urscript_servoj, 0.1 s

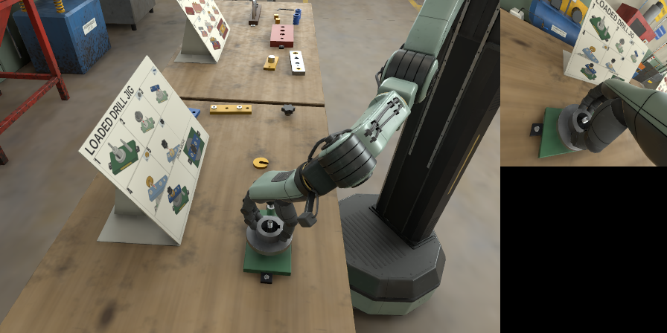R joints -28 46 49 -37 -96 87, 739 206 71, -1 0 -100, 45 -90 0, 48, tips 20 21 149, 31 88 150, 8 88 150, -14 52 67. Torso joints 702. Base. Camera 1001 608 649, -36 -67 -65, -88 47 0
servoj([-0.4818, 0.8098, 0.8639, -0.6466, -1.6719, 1.5197])
rq_move(150)
set_thumb([0.020, 0.021, 0.149])
set_index([0.031, 0.088, 0.150])
set_middle([0.008, 0.088, 0.150])
set_ring([-0.014, 0.052, 0.067])
set_torso([0.702])
set_base([0.000, 0.000, 0.0000])

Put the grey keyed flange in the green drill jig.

servoj([-0.4819, 0.8035, 0.8508, -0.6459, -1.6538, 1.5331])
rq_move(182)
set_thumb([0.022, 0.053, 0.140])
set_index([0.029, 0.071, 0.146])
set_middle([0.008, 0.071, 0.145])
set_base([0.000, 0.000, 0.0002])
